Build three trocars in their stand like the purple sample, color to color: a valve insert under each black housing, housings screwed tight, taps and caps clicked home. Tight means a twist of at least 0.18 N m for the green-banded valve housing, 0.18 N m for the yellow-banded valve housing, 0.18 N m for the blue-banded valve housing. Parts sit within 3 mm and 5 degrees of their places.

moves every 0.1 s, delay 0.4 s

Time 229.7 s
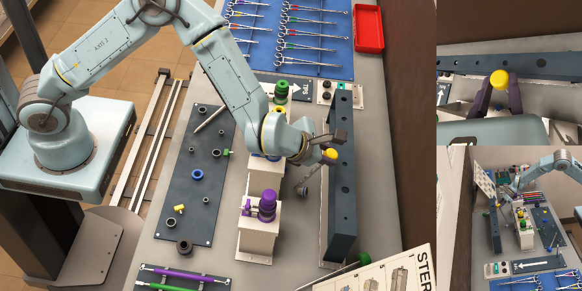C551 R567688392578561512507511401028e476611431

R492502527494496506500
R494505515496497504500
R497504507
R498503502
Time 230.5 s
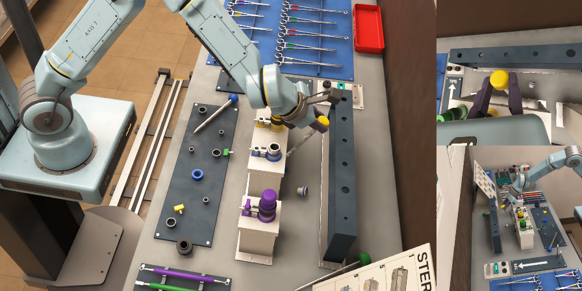C551 R563682410572569507504506400028e467604443

R495512501
R494514501e503505504
R494513500
R495510501
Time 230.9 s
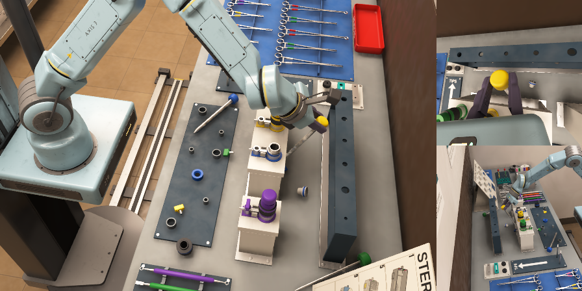C551 R563682410572569507504506400028e467604443

R496508500
R498506500
R501502500
R503500499
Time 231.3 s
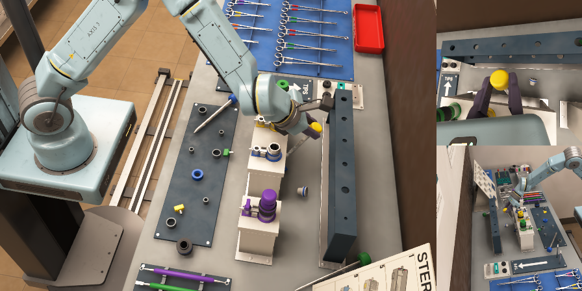C551 R560688410572569507504506400028e468605445

R505500499
R507500499
R508500500
R508500500
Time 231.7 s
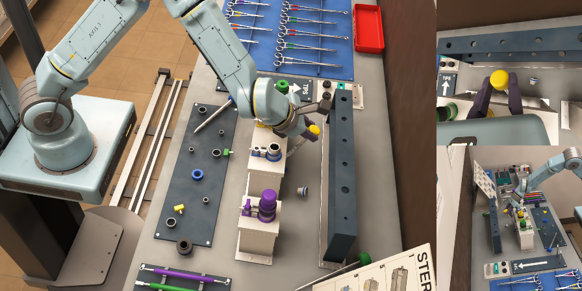C551 R560690410572569507504506400028e469606445

R508500499
R508501498
R508502499
R508502499500500499500
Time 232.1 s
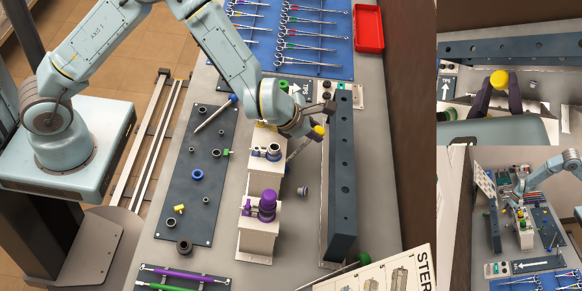C551 R563690410572569507504506400028e470607444

R508501499
R508501499
R508500499
R507500499
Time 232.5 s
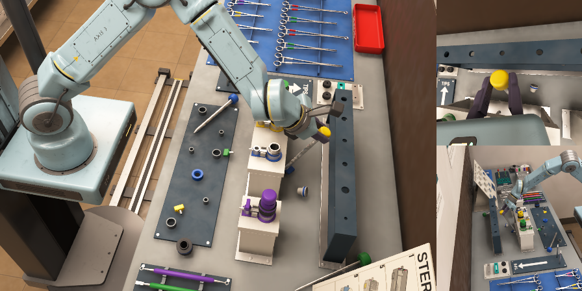C551 R567691410572569507504506400028e472610444

R507500499
R508500499
R508500499
R508500499
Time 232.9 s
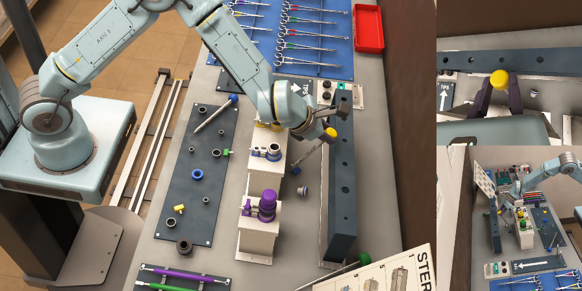C551 R570691409572569507504506400028e475612444

R507500499
R505499500
hold
R501496500
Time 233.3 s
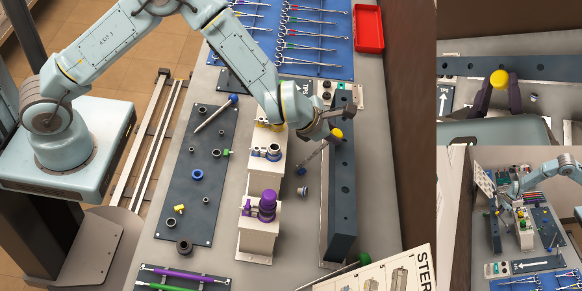C551 R573692409572569507504506400028e476614443

R501492500
R503487499
R505486499
R504491499
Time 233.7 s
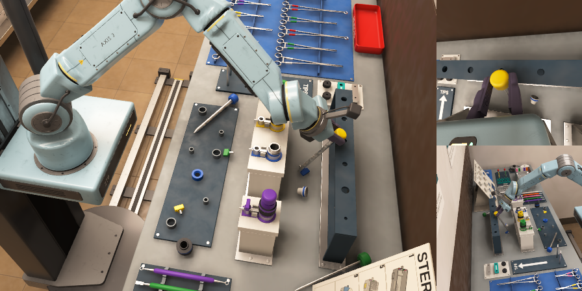C551 R575691409572569507504506400028e477615443

hold
hold
hold
R499496500
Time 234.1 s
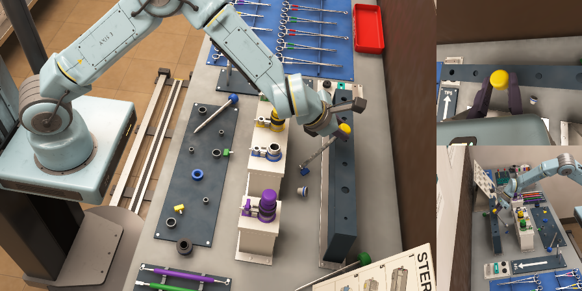C551 R577686408572569507504506400028e477614442

R496489500500499500500
R489475501500496498500
R483461503501492496500
R478451505502488493500
R477446508503484490500e467468484
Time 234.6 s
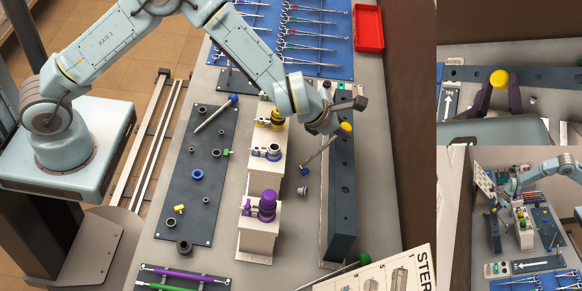C551 R577685408572569507504506400028e476614442

R476445512503482488500
R475446516502482487500
R473449518502484486500
R471454520502485487500
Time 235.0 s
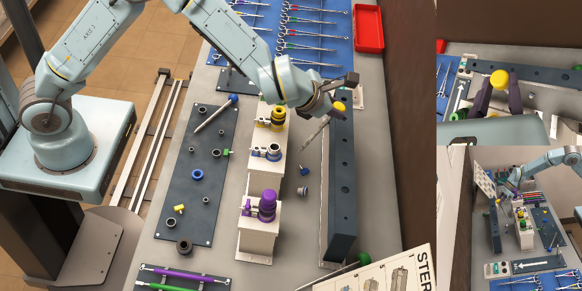C551 R569667410576562519519507402028e467603438

R469466522501488489500
R469479521501492491500
R474492518501494493500
R481502513501496496500
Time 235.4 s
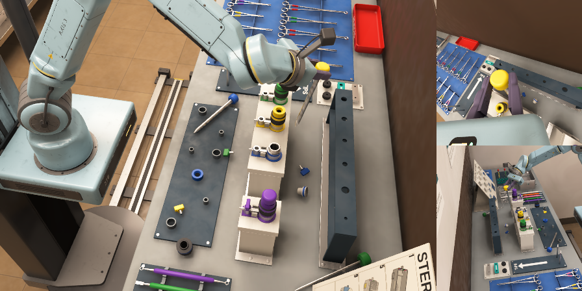C551 R558644417579545540544503410028e451591432

R490507508
R495506504
hold
hold
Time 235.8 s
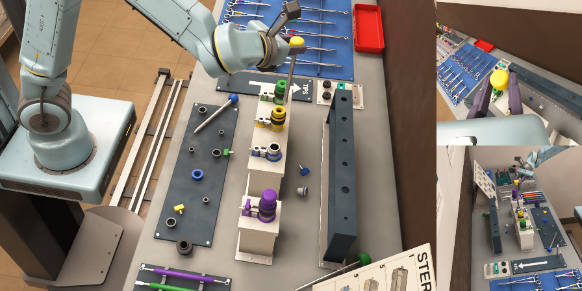C551 R545636425579535550554498416028e437584429

hold
R500501499500500499500
R500503499
R500504499501500499500
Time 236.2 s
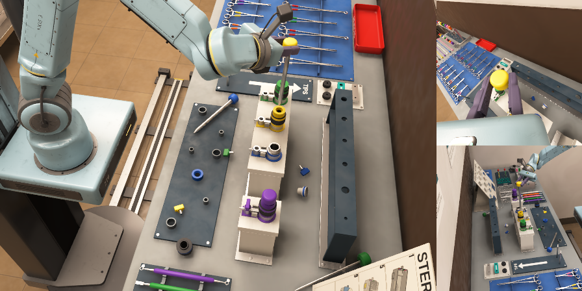C551 R543638426579534551555498416028e435583429

R500504500
R500505500
R500506500
R500506500
R500505500
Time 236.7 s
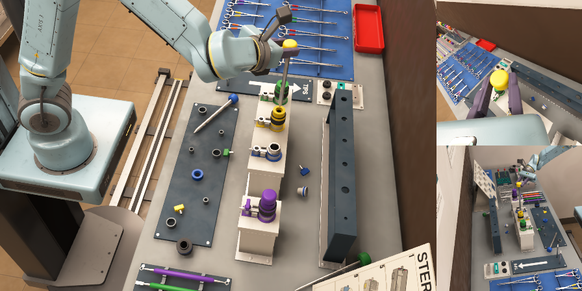C551 R543639426579533551555498416028e436583429

R500505500
R500506500
R500506500
R500505500
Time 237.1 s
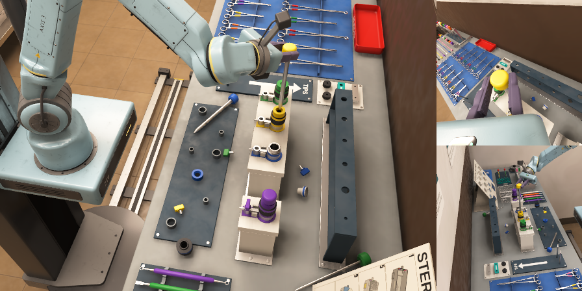C551 R543641426579533551555498416028e437584429

hold
R500501500
hold
hold
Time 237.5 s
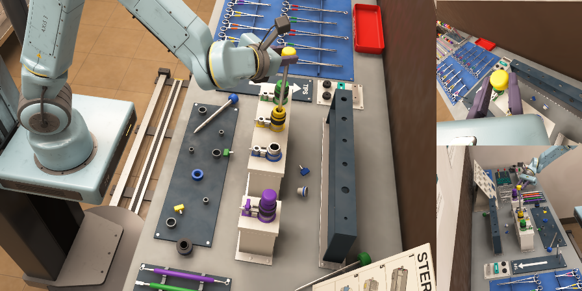C551 R543644426579533551555498416028e438584429

R500510500
R500522500
R500534500
R500541500
R500544500e530516504
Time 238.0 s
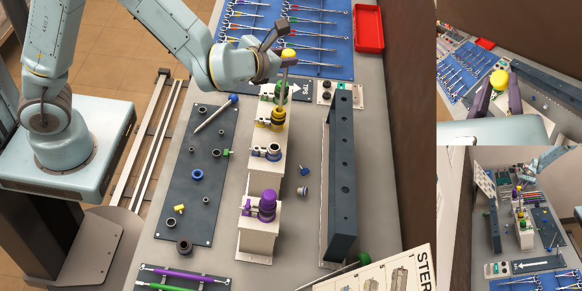C551 R543645426579533551555498416028e439585429

R500544500
R500545501
R500543500
R500532500
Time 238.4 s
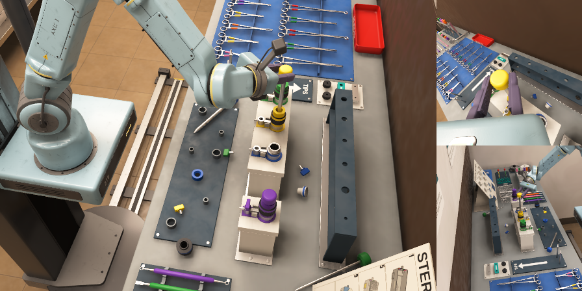C551 R543659426579532551555498416028e447588429

R500520500
R500510500
R500504500
hold
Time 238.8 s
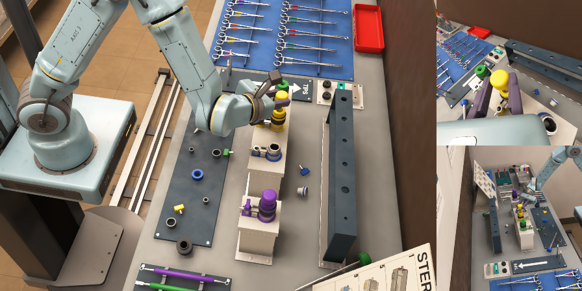C551 R543678426579533551555498416028e461597430

hold
R500500500500500500500
hold
hold
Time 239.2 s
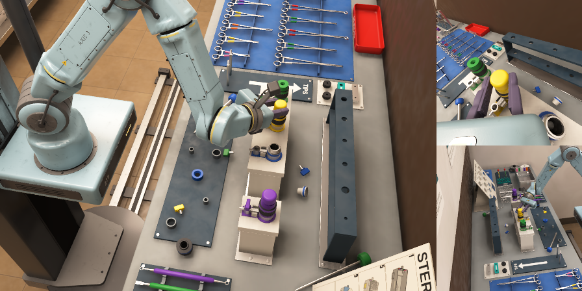C551 R543683426580532551555499416028e465600430

hold
R500500500500500500510
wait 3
R501501500
R501501498
R501502498499500500500
